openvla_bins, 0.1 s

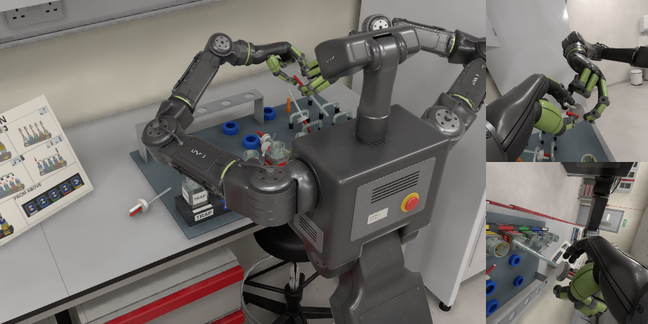R 172 -208 1479, -71 29 64, -37 63 -69, 53, tips 15 13 124, 23 81 125, 6 80 125, -10 40 64, -22 40 57. L 145 -227 1471, 67 67 32, -69 72 -5, 18, tips 15 -28 124, 24 -60 125, 7 -62 125, -10 -41 61, -21 -40 55. Base. Camera 1038, -2 -80 -60

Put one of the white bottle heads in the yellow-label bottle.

136 125 122 127 129 128 140 128 128 128 128 128 128 128 128 128 128 128 128 128 128 128 128 128 128 128 128 128 7 128 128 128 128 128 128 128 128 128 128 128 128 128 128 128 128 128 128
